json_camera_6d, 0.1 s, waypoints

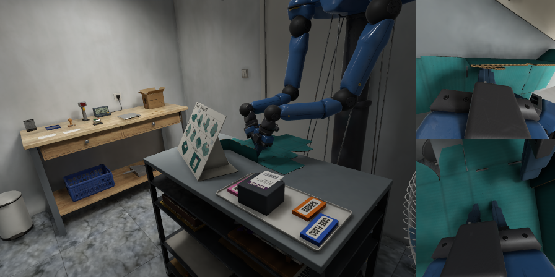R 285 50 1245, 34 93 -16, -86 24 -46, 29. L 235 77 1150, -23 84 49, -45 -54 71, 0. Base. Camera 500, -9 -94 -33
{"right": {"position": [0.285, 0.050, 1.245], "rotation": [0.386, -0.294, -0.874, -0.856, 0.239, -0.458], "gripper": 0.029}, "left": {"position": [0.235, 0.077, 1.150], "rotation": [-0.860, 0.054, -0.508, -0.454, -0.537, 0.711], "gripper": 0.000}, "base": [0.000, 0.000, 0.000]}

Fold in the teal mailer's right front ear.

{"right": {"position": [0.286, 0.062, 1.250], "rotation": [0.380, -0.278, -0.883, -0.863, 0.237, -0.446], "gripper": 0.030}, "left": {"position": [0.258, 0.043, 1.157], "rotation": [-0.860, 0.056, -0.507, -0.454, -0.536, 0.712], "gripper": 0.006}, "base": [0.000, 0.000, 0.001]}
